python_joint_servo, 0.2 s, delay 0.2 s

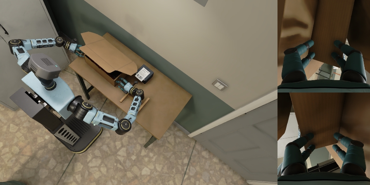R joints 40 66 -57 89 -36 65 -97, 461 -202 70, 3 93 -37, -1 -37 -93, 49, tips 18 -32 131, 19 33 131, -19 33 131, -19 -32 131. L joints 15 75 -38 107 -36 33 -87, 481 206 70, 43 -82 -37, 18 -33 93, 49, tips 19 33 131, 19 -33 131, -19 -33 131, -19 29 131. Torso joints 690. Base. Camera -50 -628 1486, 35 17 -92, 62 -78 10
right.servo_j([0.698, 1.157, -1.000, 1.548, -0.624, 1.142, -1.689])
right.gripper.move(0.049)
right.move_thumb(0.018, -0.032, 0.131)
right.move_index(0.019, 0.033, 0.131)
right.move_middle(-0.019, 0.033, 0.131)
right.move_ring(-0.019, -0.032, 0.131)
left.servo_j([0.258, 1.308, -0.665, 1.874, -0.633, 0.577, -1.514])
left.gripper.move(0.049)
left.move_thumb(0.019, 0.033, 0.131)
left.move_index(0.019, -0.033, 0.131)
left.move_middle(-0.019, -0.033, 0.131)
left.move_ring(-0.019, 0.029, 0.131)
torso.move(0.690)
base.move(0.000, 0.000, 0.000)

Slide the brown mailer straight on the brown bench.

right.servo_j([0.646, 1.232, -0.998, 1.663, -0.608, 1.108, -1.707])
right.gripper.move(0.056)
right.move_thumb(0.018, -0.039, 0.132)
right.move_ring(-0.019, -0.041, 0.132)
left.servo_j([0.064, 1.441, -0.579, 2.014, -0.436, 0.493, -1.701])
left.gripper.move(0.050)
left.move_ring(-0.019, 0.051, 0.132)
